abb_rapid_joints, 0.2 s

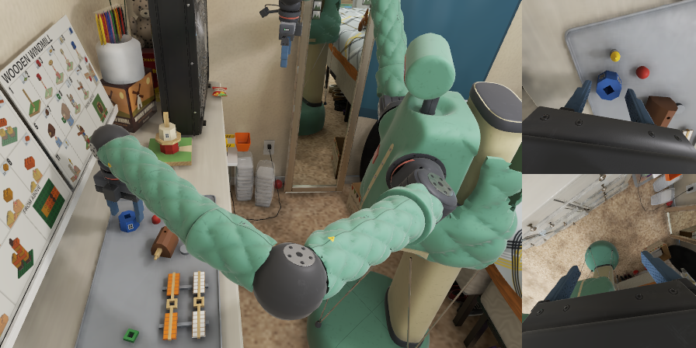R joints -12 132 47 124 -41 87 -125, 493 -226 1238, 0 0 -100, 0 -100 0, 110. L joints 116 54 -109 93 105 -91 -62, 816 391 1027, 0 0 -100, -99 15 0, 62. Torso joints 526. Base. Camera 404 1045 1714, 9 -79 -61, -99 -15 5
T_ROB_R: MoveAbsJ [-12.3,132.5,46.8,123.7,-40.7,87.0,-124.9], vmax, fine, tool0;
T_ROB_R: g_MoveTo 110.0;
T_ROB_L: MoveAbsJ [116.0,54.2,-108.8,93.3,104.5,-91.4,-61.9], vmax, fine, tool0;
T_ROB_L: g_MoveTo 61.7;
Set_torso [526.2];
Set_base [0.0,0.0,0.0];

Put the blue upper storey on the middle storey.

T_ROB_R: MoveAbsJ [-12.2,132.5,46.9,123.6,-40.7,87.1,-125.0], vmax, fine, tool0;
T_ROB_L: MoveAbsJ [115.7,54.2,-109.8,93.6,104.3,-90.2,-61.4], vmax, fine, tool0;
Set_torso [525.2];
